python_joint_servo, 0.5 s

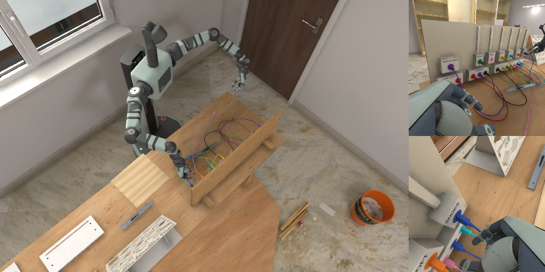R joints 105 65 74 86 66 9 57, 575 -428 173, 69 40 -61, -19 -71 -68, 15, tips 11 22 104, 13 62 105, 6 38 57, -8 35 51. L joints 112 58 38 73 -5 -62 -38, 520 284 200, -40 -68 -62, -86 50 0, 15, tips 13 -20 104, 13 -59 105, 6 -37 62, -8 -34 55. Torso joints 748. Base. Camera 891 -1014 1892, -19 44 -88, 88 48 5
right.servo_j([1.836, 1.143, 1.295, 1.499, 1.160, 0.150, 0.987])
right.gripper.move(0.015)
right.move_thumb(0.011, 0.022, 0.104)
right.move_index(0.013, 0.062, 0.105)
right.move_middle(0.006, 0.038, 0.057)
right.move_ring(-0.008, 0.035, 0.051)
left.servo_j([1.947, 1.012, 0.655, 1.274, -0.087, -1.089, -0.662])
left.gripper.move(0.015)
left.move_thumb(0.013, -0.020, 0.104)
left.move_index(0.013, -0.059, 0.105)
left.move_middle(0.006, -0.037, 0.062)
left.move_ring(-0.008, -0.034, 0.055)
torso.move(0.748)
base.move(0.000, 0.000, 0.000)

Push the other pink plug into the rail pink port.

right.servo_j([1.832, 1.185, 1.300, 2.042, 1.067, 0.409, 0.949])
right.move_thumb(0.012, 0.021, 0.104)
right.move_index(0.013, 0.059, 0.104)
right.move_middle(0.005, 0.037, 0.062)
right.move_ring(-0.008, 0.034, 0.055)
left.servo_j([1.954, 1.011, 0.654, 1.273, -0.083, -1.092, -0.659])
torso.move(0.745)
